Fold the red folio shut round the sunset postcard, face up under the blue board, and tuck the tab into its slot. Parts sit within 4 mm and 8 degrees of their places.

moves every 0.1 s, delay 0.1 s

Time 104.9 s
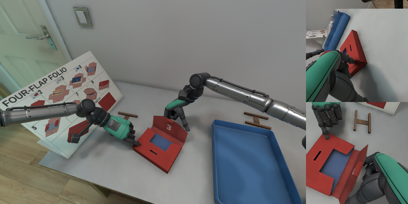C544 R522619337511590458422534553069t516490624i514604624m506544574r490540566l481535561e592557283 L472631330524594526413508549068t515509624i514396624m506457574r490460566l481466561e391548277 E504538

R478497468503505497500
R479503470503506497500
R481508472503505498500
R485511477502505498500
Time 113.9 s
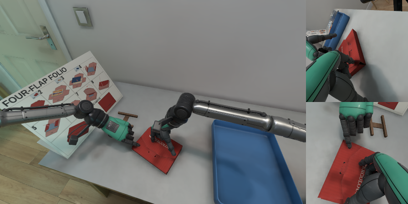C544 R509624317512593464432534565069t516490624i515604624m506544574r490540566l481535561e595560280 L470631328523594527413508549068t515509624i513396624m506457574r490460566l481466561e390547276 E504538

L506495507
L512490516500502501500
L519490526500503500500
R501501500 L521495529
L516502521500501500500
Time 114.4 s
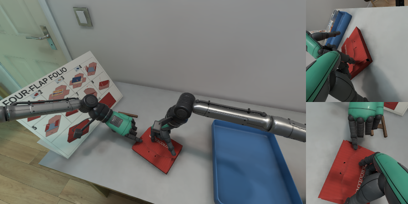C544 R509624317512593465432534565069t516490624i514604624m506544574r490540566l481535561e595560280 L474628334523594526414507551068t515509624i515397625m506457574r490460566l481466561e394547281 E504538

L508507510
L502506503
hold
hold
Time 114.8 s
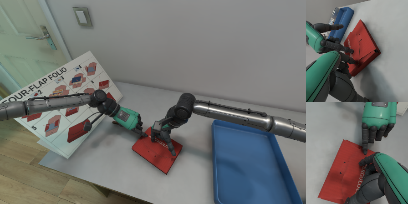C544 R509624317512593465432534565069t516490624i514604624m506544574r490540566l481535561e595560280 L479629339524594525415508552068t515509624i515397625m506457574r490460566l481466561e399550285 E504538

hold
R503490498501504500500
R506483495502508499500
R506484496504513499500
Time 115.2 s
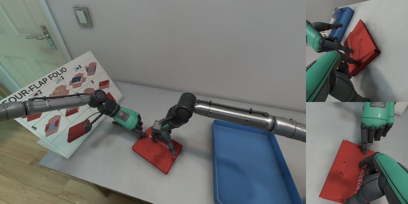C544 R509622316511593465434533567069t516490624i514604624m506544574r490540566l481535561e595559280 L479630339524594526415508552068t515509624i515397625m506457574r490460566l481466561e399550285 E504538

R504492497505516498500
R502497498505518498500
R501499498505518498500
R501499499506518498500e500500500
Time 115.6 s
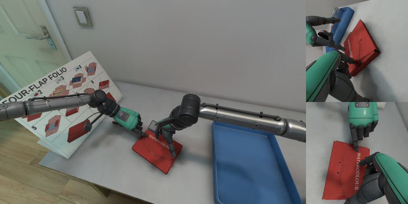C544 R511619315506595469452530583069t516490624i514604624m506544574r490540566l481535561e599558278 L479630339524594526415508552068t515509624i515397625m506457574r490460566l481466561e399550285 E504538

R501499499506518498500
R501499499506519498500
R500500498506519498500
R500500498506518497500
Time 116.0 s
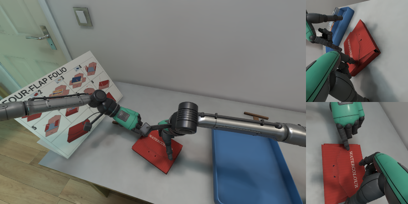C544 R511618315501597477476523594069t516490624i514604624m506544574r490540566l481535561e599559278 L479629339524594526415508552068t515509624i515397625m506457574r490460566l481466561e399550285 E504538

R500500499505518497500
R500500500505518498500
R499501500506518498500e488505506
R498501499506518498500
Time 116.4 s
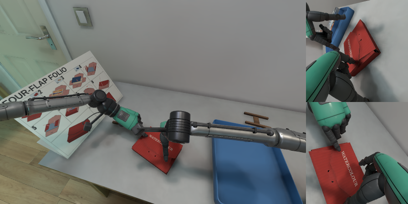C544 R511618315499599484502516599069t516490624i514604624m506544574r490540566l481535561e595562279 L479629339524594526415508552068t515509624i515397624m506457574r490460566l481466561e399550285 E504538

R497501500506519498500
R497502500505519498500
R497502501505518497500
R497503502506518497500
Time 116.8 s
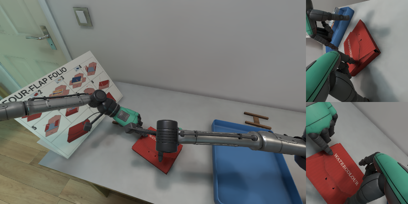C544 R510619315499600493528507596069t516490624i514604624m506544574r490540566l481535561e589565281 L479629339524594526415508552068t515509624i515397625m506457574r490460566l481466561e399550285 E504538

R497503501506518498500
R496503501506518498500e479508505
R496502501505517498500
R497501501504511498500
